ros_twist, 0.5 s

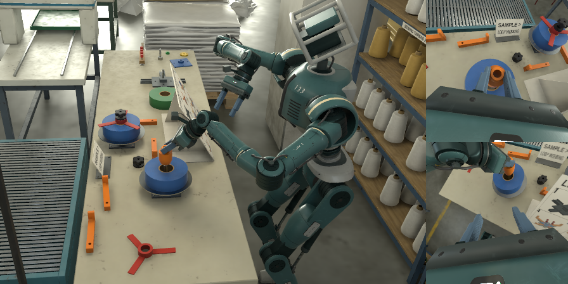R 378 9 296, 48 39 -78, 61 -79 -2, 66. L 599 92 192, 65 -29 -70, -39 -92 1, 29. Base. Camera 683 1531 1139, -15 -83 -54, -99 14 6

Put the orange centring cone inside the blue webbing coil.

right_twist: {linear: {x: 0.000, y: 0.000, z: 0.000}, angular: {x: 0.00, y: 0.00, z: 0.00}}
right_gripper: {position: 0.066}
left_twist: {linear: {x: 0.000, y: 0.001, z: -0.074}, angular: {x: -0.01, y: 0.00, z: 0.01}}
left_gripper: {position: 0.020}
cmd_vel: {linear: {x: 0.000, y: 0.000}, angular: {z: 0.000}}
